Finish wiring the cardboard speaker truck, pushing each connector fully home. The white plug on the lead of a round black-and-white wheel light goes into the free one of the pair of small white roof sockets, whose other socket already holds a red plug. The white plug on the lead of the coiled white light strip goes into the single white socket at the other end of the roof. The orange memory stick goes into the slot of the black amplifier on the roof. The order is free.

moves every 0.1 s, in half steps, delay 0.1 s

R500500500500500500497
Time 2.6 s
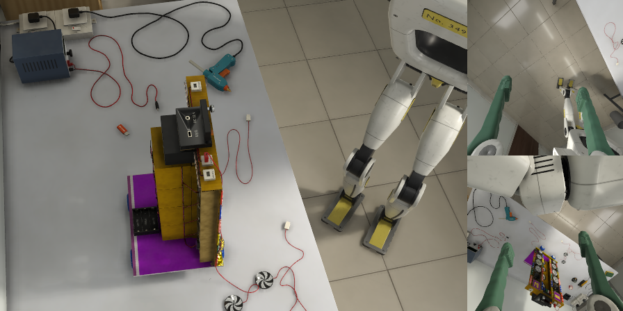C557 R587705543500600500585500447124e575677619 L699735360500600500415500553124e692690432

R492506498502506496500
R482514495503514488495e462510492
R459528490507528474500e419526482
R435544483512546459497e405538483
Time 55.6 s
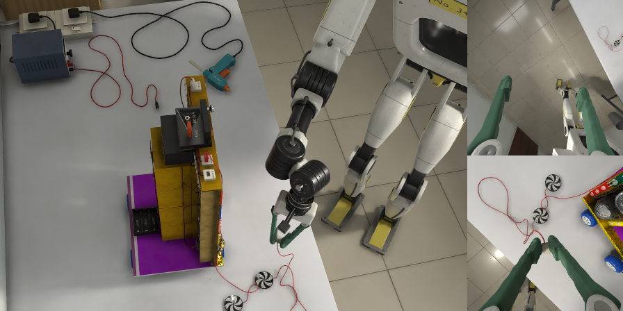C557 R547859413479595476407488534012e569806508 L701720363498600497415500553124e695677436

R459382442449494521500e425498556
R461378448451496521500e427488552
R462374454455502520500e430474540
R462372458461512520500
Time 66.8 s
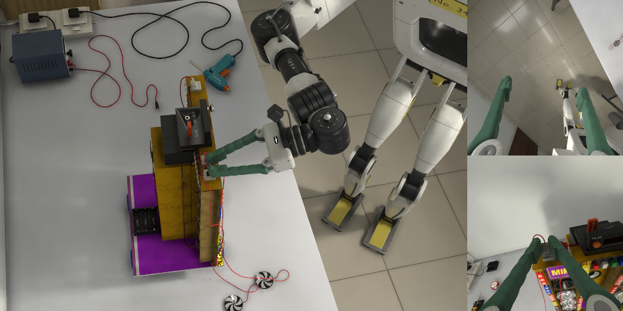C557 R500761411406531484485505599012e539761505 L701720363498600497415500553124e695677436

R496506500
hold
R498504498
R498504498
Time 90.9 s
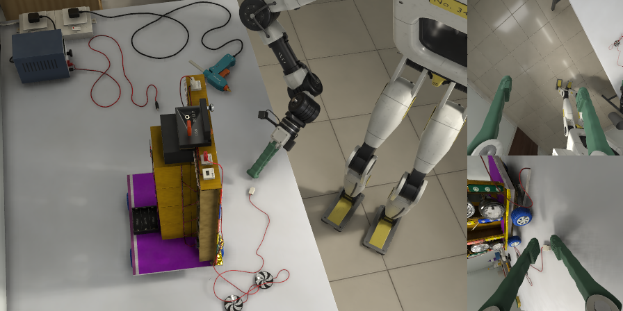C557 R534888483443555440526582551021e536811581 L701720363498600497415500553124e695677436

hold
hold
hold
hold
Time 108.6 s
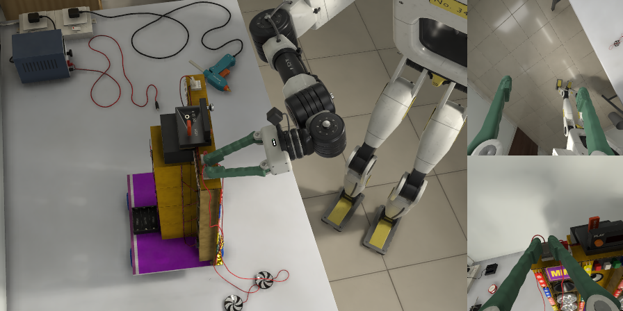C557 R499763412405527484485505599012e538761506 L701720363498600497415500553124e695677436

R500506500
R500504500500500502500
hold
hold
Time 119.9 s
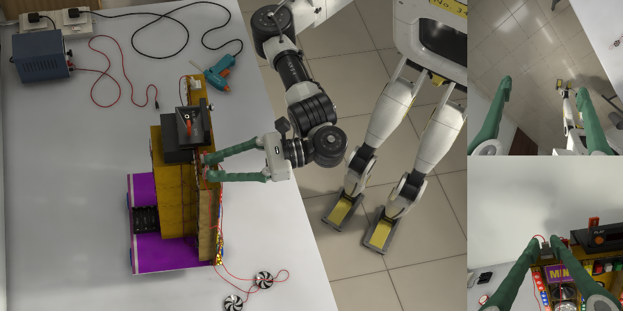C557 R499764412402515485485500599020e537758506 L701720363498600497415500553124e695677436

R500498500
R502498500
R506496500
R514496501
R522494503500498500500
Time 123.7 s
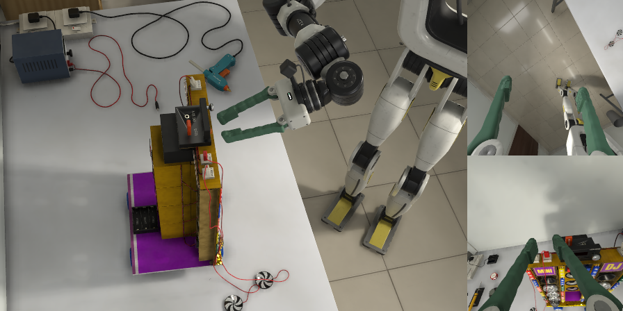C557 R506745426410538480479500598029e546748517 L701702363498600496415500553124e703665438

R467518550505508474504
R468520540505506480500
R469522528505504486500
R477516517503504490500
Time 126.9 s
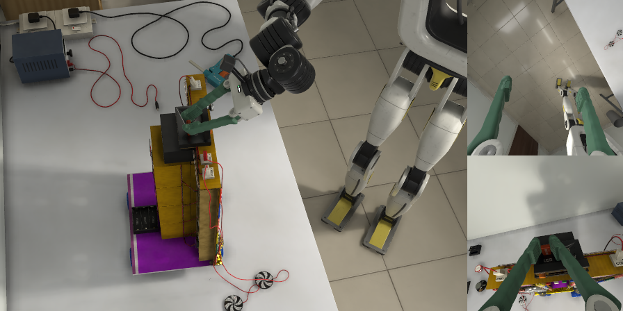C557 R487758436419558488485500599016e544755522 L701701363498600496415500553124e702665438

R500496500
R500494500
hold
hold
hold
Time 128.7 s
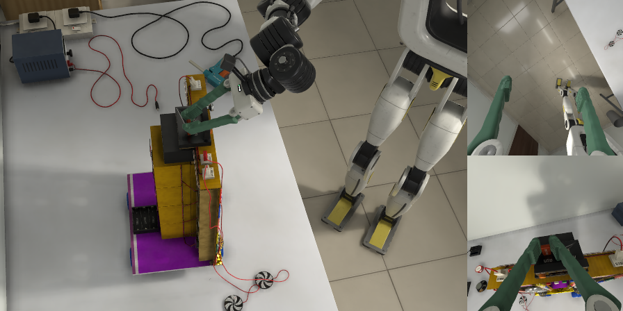C557 R487758436419557488485500599016e544754522 L701702363498600496415500553124e702665438

R500474500498500498500
R500478502498500494500
R498484502497498490500
R496488500497500490500
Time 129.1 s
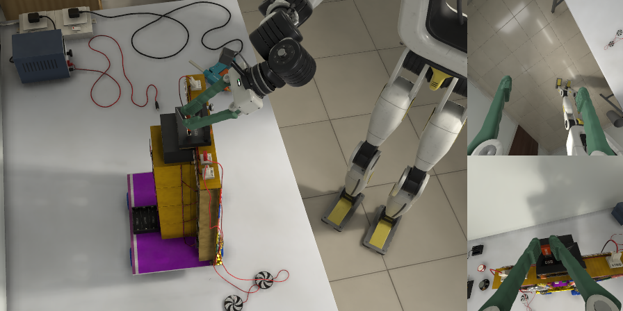C557 R488754436421559488485501599016e545753520 L701701363498600496415500553124e703665439

R496494500499500490500
hold
R502498500
hold
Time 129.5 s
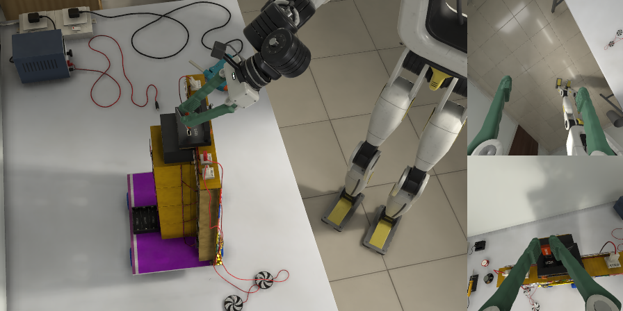C557 R487752436425565486485503599016e546752519 L701702363498600496415500553124e702665438

hold
R498506500
R498512500
R498516500
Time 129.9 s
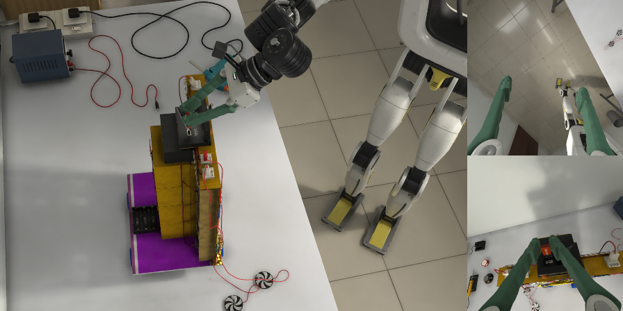C557 R487752436425564487485503599016e546752519 L701701363498600496415500553124e703665438

R500512500
R500508500
R500506500
R498506500
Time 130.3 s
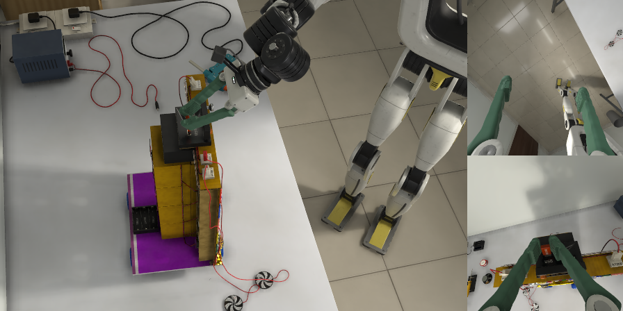C557 R487755436425564487485503599016e546753520 L701701363498600496415500553124e703665438

hold
R500504500500500502500
R500504500500500504500
R502506498500500508500
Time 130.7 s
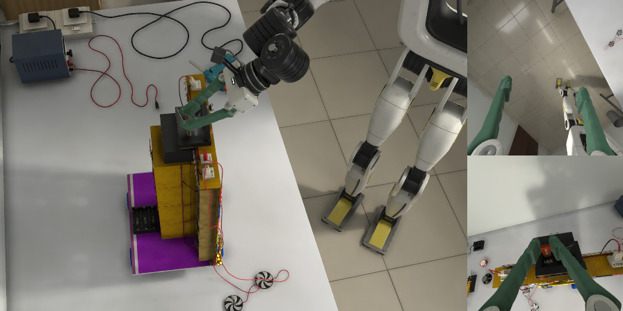C557 R487756436424564487485503599016e545754520 L701701363498600496415500553124e703665438

R504504498503500510500
hold
hold
hold
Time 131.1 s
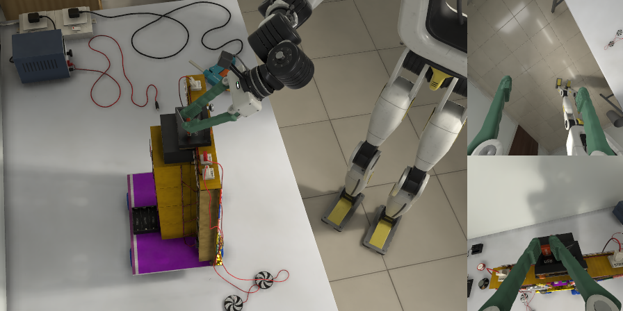C557 R487756436421559487485501599016e544754521 L701701363498600496415500553124e702665438

R500502500
hold
R500506500500500504500
R502510500
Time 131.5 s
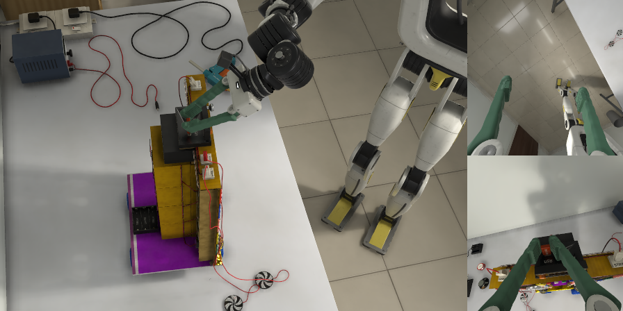C557 R487757436421560487485501599016e544754521 L701701363498600496415500553124e703665438

R502512500500500504500
R500514500
R500518500
R500516500
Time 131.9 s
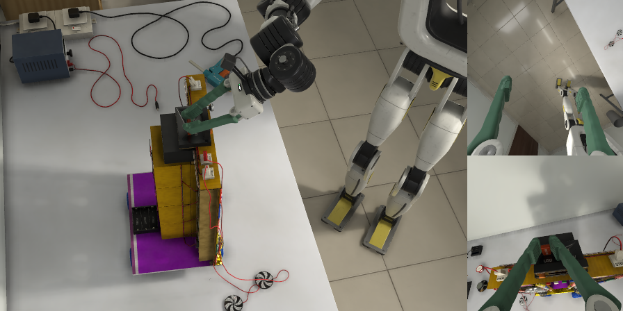C557 R488758436419557487485500599016e543755523 L701701363498600496415500553124e702665438

R500514498
hold
hold
R498510498
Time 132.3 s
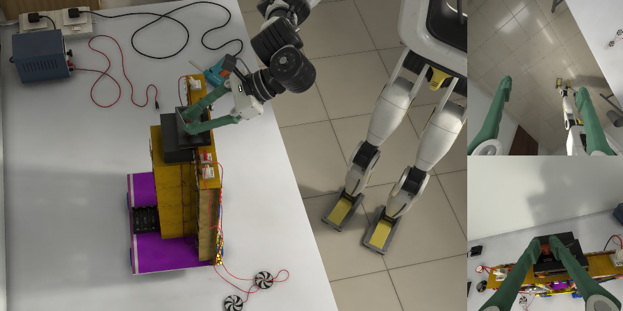C557 R488758436419557487485500599016e543755523 L701702363498600496415500553124e702665438

R500506498502500498510
R500506500502500498509
R500504500
hold
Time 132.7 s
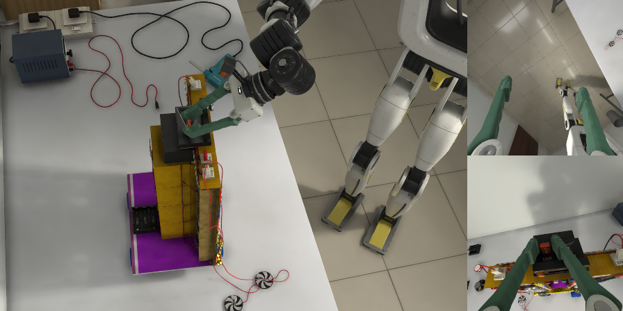C557 R488760436419557488485499599025e544756523 L701702363498600496415500553124e702665438

hold
hold
hold
hold
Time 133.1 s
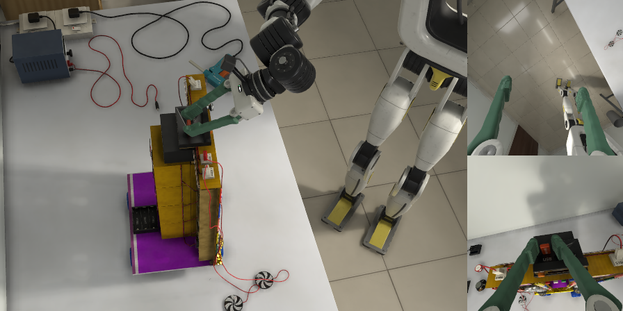C557 R488759436419557488485500599025e544755523 L701701363498600496415500553124e703665439

hold
hold
R502496500
R504490500
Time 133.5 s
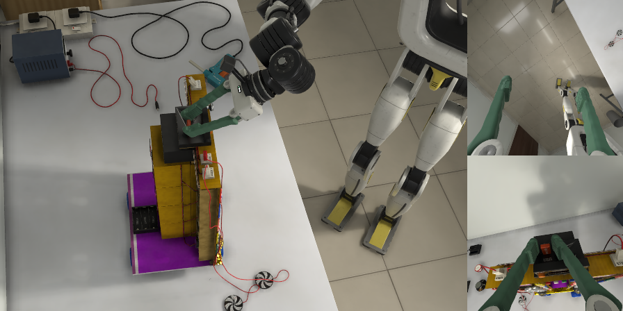C557 R488759436419558488485500599025e544755523 L701701363498600496415500553124e702665439

R510482501
R516476503
R522468509498494502500
R525462521498488504503
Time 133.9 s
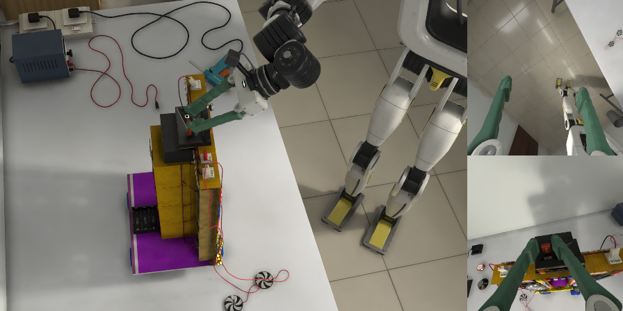C557 R490754437419557487484500599025e545755521 L701701363498600496415500553124e703665439

R523474547498486508500
R518490571497486512504
R515504587497488514500
R513508591497488516500
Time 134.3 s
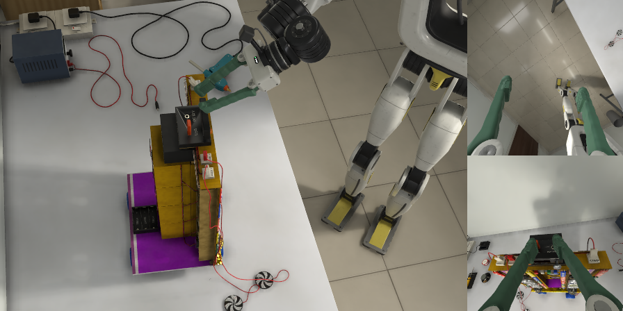C557 R495749448417551476473501596029e545766528 L701702363498600496415500553124e703665438

R509516590497492516500
R505524586499498512500
R498534570498508508500
R491542551500514504503
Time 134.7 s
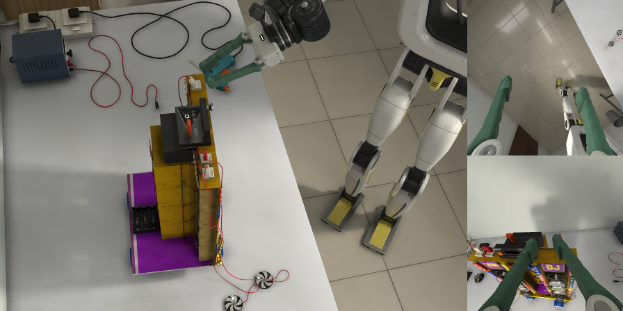C557 R497753467414542471468501595029e544782545 L701701363498600496415500553124e703665438

R488538533502516502500
R491526519502512500500
R496514508
hold
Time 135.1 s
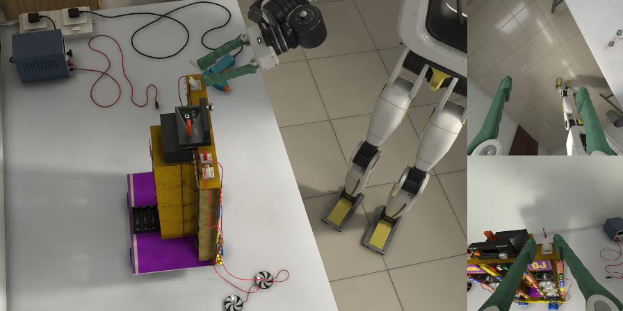C557 R495760473411540479477500597032e542784553 L701701363498600496415500553124e703665439

hold
R500500500
hold
hold
hold
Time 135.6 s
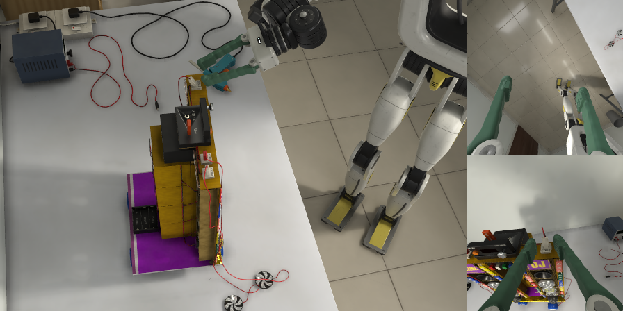C557 R495760473411541479477500597032e542784553 L701701363498600496415500553124e703665439

R490504497500504494500
R480508495501508486497
R476512493503510484500
R478512491503508486493
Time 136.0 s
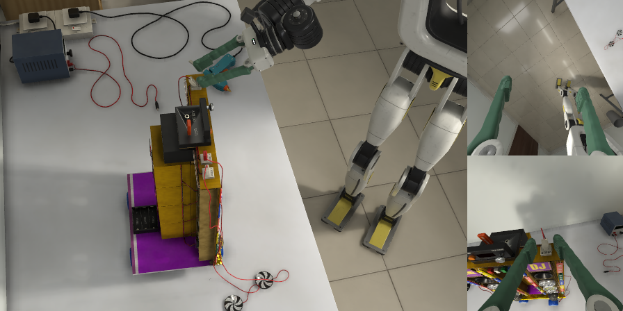C557 R492761473413547483481501598031e543784550 L701701363498600496415500553124e703665439

R480510495501506490500
R486508497502504494500
R490504501
R494502500
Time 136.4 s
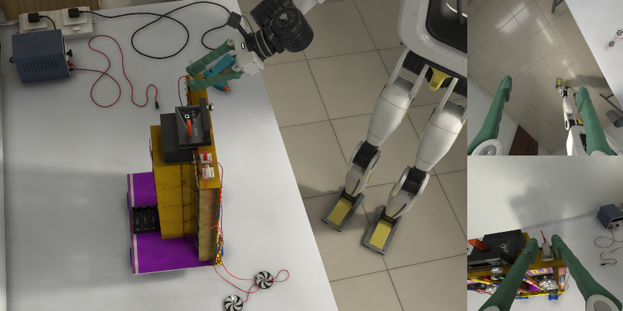C557 R488763471416553488485500599025e544782545 L701701363498600496415500553124e702665438

hold
R500500498500500500497
hold
R500500500500500500475
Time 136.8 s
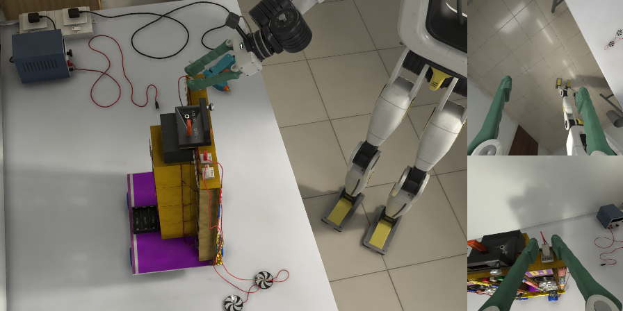C557 R488763471416553488485500599023e544782546 L701701363498600496415500553124e702665438

hold
hold
hold
hold
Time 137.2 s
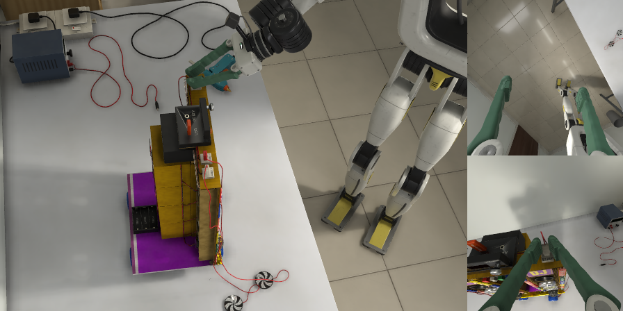C557 R488764471416553488485500599012e544782546 L701701363498600496415500553124e702665438

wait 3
R500496500498500504500
R502492500498500508500
R504486500497500516500
R504484500493500524500
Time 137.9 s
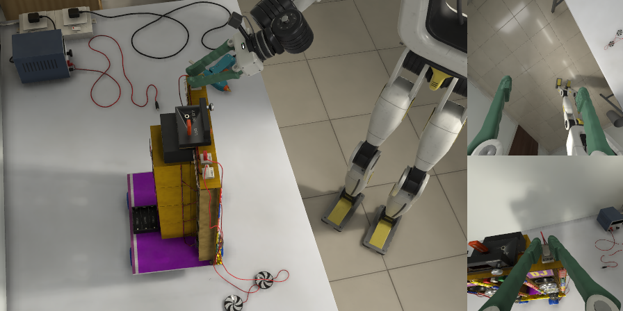C557 R488762471414549487485500599012e542781547 L701701363498600496415500553124e702665438

R506484502491500528500
R508486504491500528500
R508490502491500526500
R506494502491500524500
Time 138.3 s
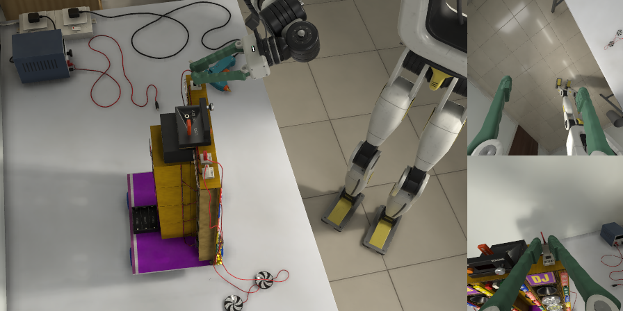C557 R490759472405528485485503599012e534774555 L701701363498600496415500553124e703665438

R502496502495500514500
hold
hold
hold
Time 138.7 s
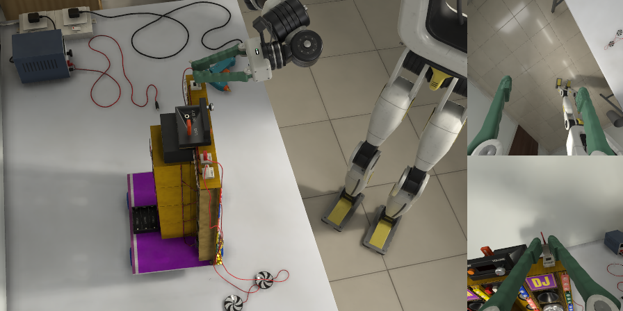C557 R490758472403519484485505599012e529768559 L701701363498600496415500553124e702665438

R502508498
R502514498502500500500
R500514500
R498510500
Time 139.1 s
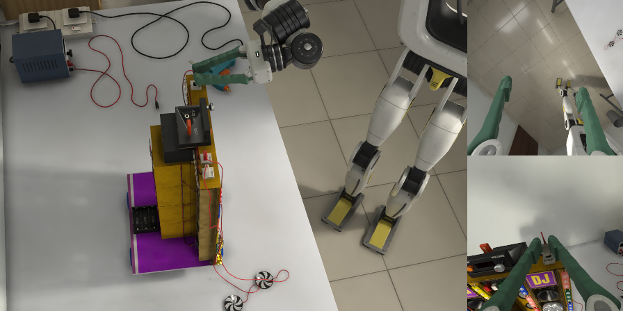C557 R490760472403519485485504599012e530768559 L701701363498600496415500553124e702665438

R498510500
R498506500
R498504500
R498504500
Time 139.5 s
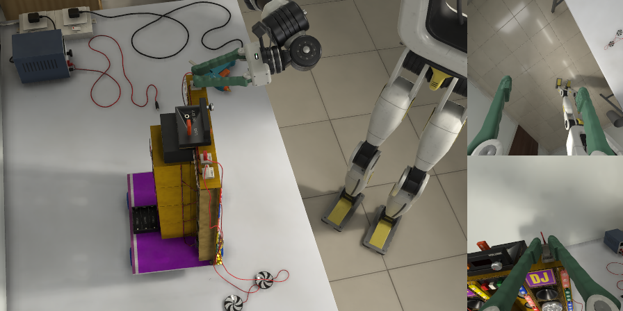C557 R490762472403519485485504599012e529768559 L701701363498600496415500553124e702665438

R498504500
R498504500502500502500
R498504498502500506500
R500506498503500510500
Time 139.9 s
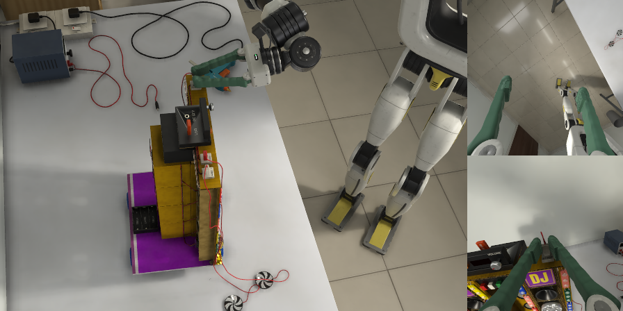C557 R490762472403518485485503599012e529768559 L701701363498600496415500553124e703665438

R502506500503500512500
R502506500503500514500
hold
hold
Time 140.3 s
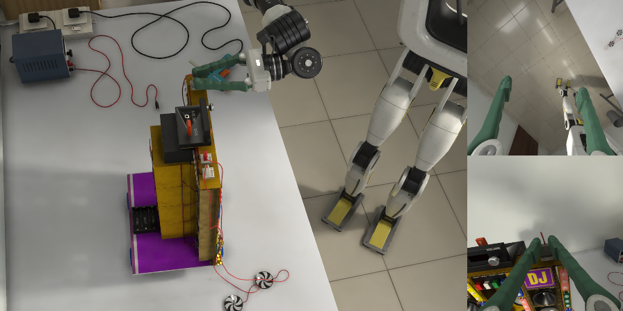C557 R490763472402509485485500599012e527764559 L701701363498600496415500553124e702665438

R500500500
hold
hold
R500502500500500502500
R502506500
